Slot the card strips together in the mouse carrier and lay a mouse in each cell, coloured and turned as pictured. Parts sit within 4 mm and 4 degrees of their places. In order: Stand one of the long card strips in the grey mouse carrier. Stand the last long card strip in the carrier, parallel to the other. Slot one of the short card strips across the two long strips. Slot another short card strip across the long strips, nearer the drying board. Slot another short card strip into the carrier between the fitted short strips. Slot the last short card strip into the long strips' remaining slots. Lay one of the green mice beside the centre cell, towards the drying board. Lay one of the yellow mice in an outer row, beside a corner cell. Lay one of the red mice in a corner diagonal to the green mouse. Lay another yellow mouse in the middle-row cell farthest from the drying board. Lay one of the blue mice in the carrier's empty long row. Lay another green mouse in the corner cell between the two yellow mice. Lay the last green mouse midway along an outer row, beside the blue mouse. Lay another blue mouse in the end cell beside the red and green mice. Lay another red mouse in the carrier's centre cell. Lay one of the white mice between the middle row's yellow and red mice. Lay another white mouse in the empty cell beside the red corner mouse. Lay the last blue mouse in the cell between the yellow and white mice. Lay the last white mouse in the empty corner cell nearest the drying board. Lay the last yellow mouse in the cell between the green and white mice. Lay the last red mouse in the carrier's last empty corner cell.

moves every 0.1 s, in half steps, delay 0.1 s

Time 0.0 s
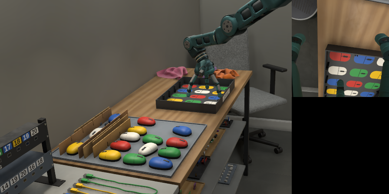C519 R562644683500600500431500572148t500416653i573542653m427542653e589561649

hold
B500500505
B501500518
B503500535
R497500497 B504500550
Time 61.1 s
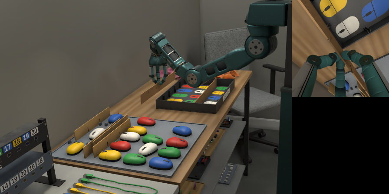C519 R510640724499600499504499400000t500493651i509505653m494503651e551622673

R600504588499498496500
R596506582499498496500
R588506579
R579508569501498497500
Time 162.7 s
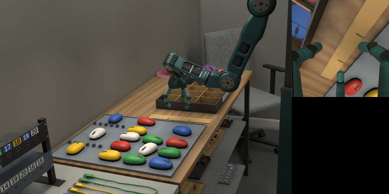C519 R530657678501600504461504408084t500450653i543525653m456525653e582618639

hold
hold
hold
R500510500
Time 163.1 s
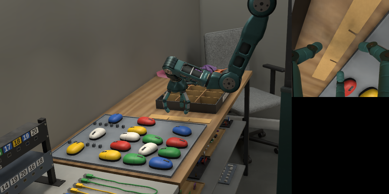C519 R528660675500600500461500408084t500450653i543525653m456525653e582618638

R500522500
R502528499
R502528499
R500530500
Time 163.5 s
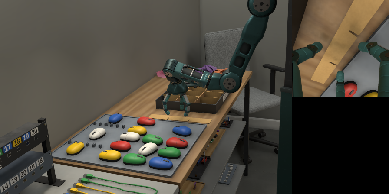C519 R528664675500600500461500408084t500450653i543525653m456525653e583619638

R500530500
R500524500
R500516500
R500508500
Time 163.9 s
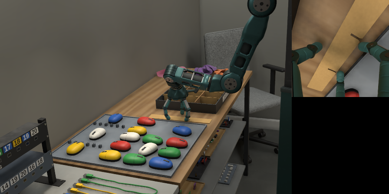C519 R528671675500600499461499408084t500450653i543525653m456525653e584619638

hold
R501502502502502499500
hold
hold
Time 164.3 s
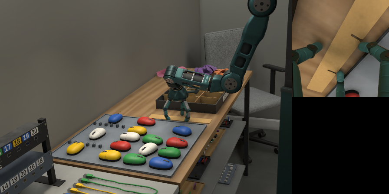C519 R528671675500600500461500408084t500450653i543525652m456525652e584619638

R500504500t500503500i497499500m503499500
Rt500505500i496497500m504497500
Rt500505500
Rt500505500m504497500
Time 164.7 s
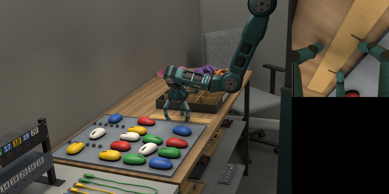C519 R528671675500600500461500408079t500454653i543525652m458524652e584619638

Rt500505500i496497500m504497500
Rt500505500
Rt500505500i496498500m504497500
Rt500505500i496498500m504497500
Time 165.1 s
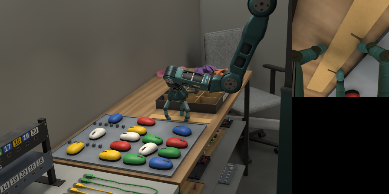C519 R528671675500600500461500408073t500459653i541524652m460523652e584619638

Rt500505500i496498500
Rt500506500i496498500m504497500
Rt500505500i496498500
Rt500501500i496498500m501500500
Ri496498500
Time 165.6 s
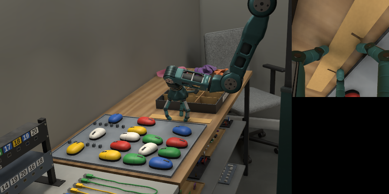C519 R528671675500600500461500408066t500464653i539522652m462522653e584619638

hold
hold
Ri496498500
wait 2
Rt500503499i497498500m503498500
Rt500508498i492495499m508495499
Rt500512497i486492497m514492497
Rt500511496i485491496m515491496
Rt500510497
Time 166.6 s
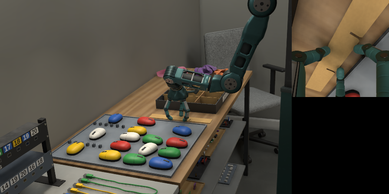C519 R528671675500600501460500408056t500467652i533519652m468519652e584619638

Rm509495497
Ri494496498
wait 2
R500500500
R500496500
R500490500
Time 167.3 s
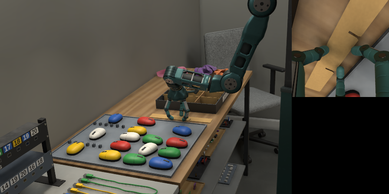C519 R528671675500600501461501408052t500465652i529517651m471517651e584619638

R500480500
R502464499
R500452500
R500446500
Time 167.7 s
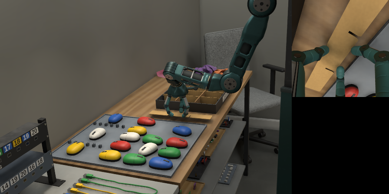C519 R528665675500600500461500408052t500465652i529517651m471517651e583619638

R500448500
R500468500
hold
hold
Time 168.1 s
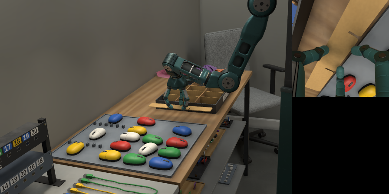C519 R528656675500600500461500408052t500465652i529517651m471517651e581618638

R500500500
R500498500
R500490500
R500482500
R500480500
R500482500
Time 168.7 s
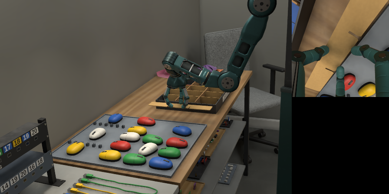C519 R528654675500600500461500408052t500465652i529517651m471517651e581618639

hold
R500496500
hold
hold
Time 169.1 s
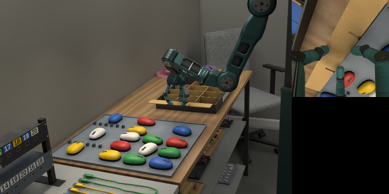C519 R528652675500600500461500408052t500465652i529517651m471517651e580617639

hold
B500500503
B500500509
B499500517
B498500525
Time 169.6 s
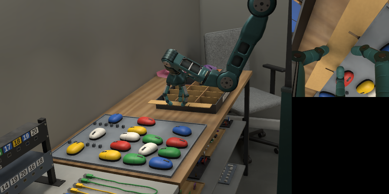C519 R527652672500600500463500407052t500465652i529517651m471517651e580617638

B498500531
R499500498 B498500537
R499500498500498500500 B498500543
B497500549
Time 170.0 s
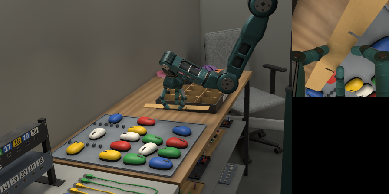C519 R523652662500600500472500404052t500465652i529517651m471517651e578617634

B497500555
B497500560
B497500564
B496500568
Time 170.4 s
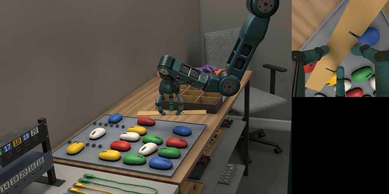C519 R516652640500600500492500400052t500465652i529517651m471517651e577617622

B496500572
B496500576
B495500579
R499500498 B495500581
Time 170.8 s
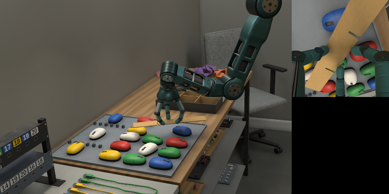C519 R515652617500600500512500401052t500465652i529517651m471517651e577617613

B495500583
B496500584
B495500584
B495500584
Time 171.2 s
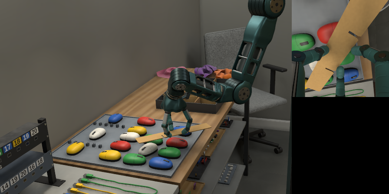C519 R519652588500600500536500407052t500465652i529517651m471517651e581617600

B495500584
B496500583
B495500582
B495500579
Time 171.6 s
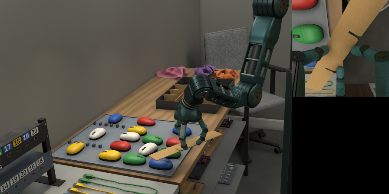C519 R531652561500600500558500419052t500465652i529517651m471517651e587617588

B496500576
B496500572
B496500568
B496500564
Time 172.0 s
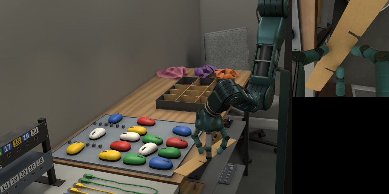C519 R549652538500600500577500436052t500465652i529517651m471517651e598617577

B497500560
R499500503 B497500554
B497500548
B497500542
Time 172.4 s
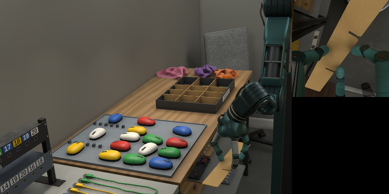C519 R562652526500600500585500448052t500465652i529517651m471517651e604617573

B498500535
B498500529
B498500523
R498500501 B499500516
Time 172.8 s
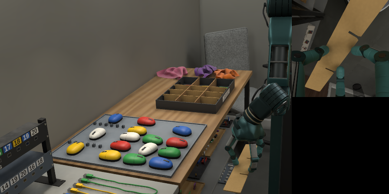C519 R572652520500600500590500457052t500465652i529517651m471517651e609617570

B500500509
R498500501 B499500501
B493500492
B484500481
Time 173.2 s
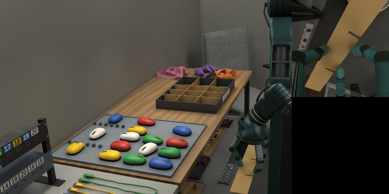C519 R574652520500600500591500458052t500465652i529517651m471517651e611617571

B475501471
R504496505498502501500 B466501462
B458502454
R501498504 B451502446
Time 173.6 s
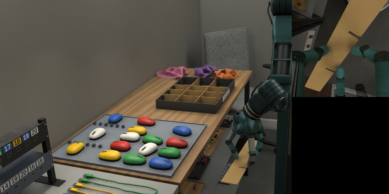C519 R574652534500600500586500450052t500465652i529517651m471517651e615617579

B445503438
B440504432
B436504426
R503498501 B433505425
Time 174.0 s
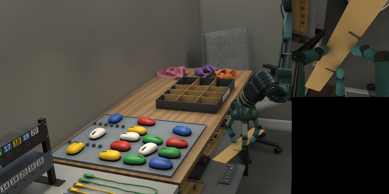C519 R578652563500600500575500433052t500465652i529517651m471517651e627618598

B432505422
B432505422
B432505424
B434505426
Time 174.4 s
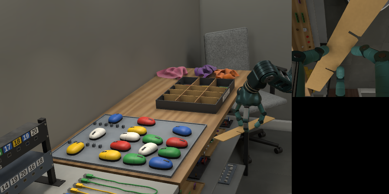C519 R592652597500600499557500418052t500465652i529517651m471517651e647618619

B438504430
B443504436
B449503442
B455503449
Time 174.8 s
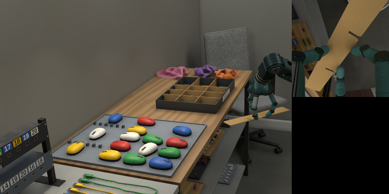C519 R611652623499600500538500407052t500465652i529517651m471517651e670618633

R497502497 B463502458
B471502468
B480501478
B489501489
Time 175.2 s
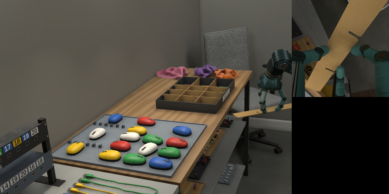C519 R624652635499600500526500404052t500465652i529517651m471517651e685618639

R497502497 B499501494
B509501489
B520501475
R495502504 B531500459
